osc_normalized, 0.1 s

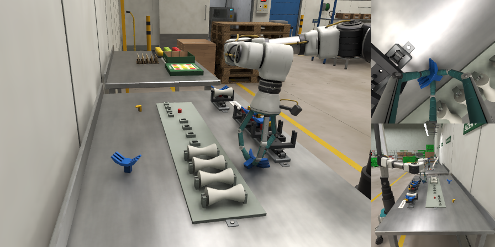R 532 -149 24, 13 -1 -99, 99 -9 13, 20, tips 0 -16 199, 14 8 199, -15 8 199. Base. Camera 1128 384 438, -52 -77 -37, -84 55 2

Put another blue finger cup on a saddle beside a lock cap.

[0.000, 0.000, 0.025, 0.000, 0.000, 0.000, 0.98, 0.000, 0.000, 0.000, 0.000, 0.000, 0.000, 0.000, 0.000, 0.000, 0.000, 0.000, 0.000]
